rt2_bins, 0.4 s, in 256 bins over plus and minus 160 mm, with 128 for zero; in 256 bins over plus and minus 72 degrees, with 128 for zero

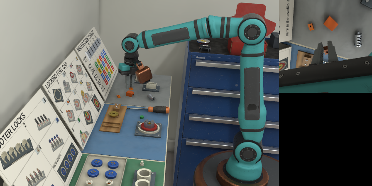R 633 -234 876, 0 0 -100, -95 -31 0, 13. Camera 905 1481 1627, -17 -90 -41, -99 16 5

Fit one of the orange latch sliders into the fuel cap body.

0 115 199 130 128 128 109 254
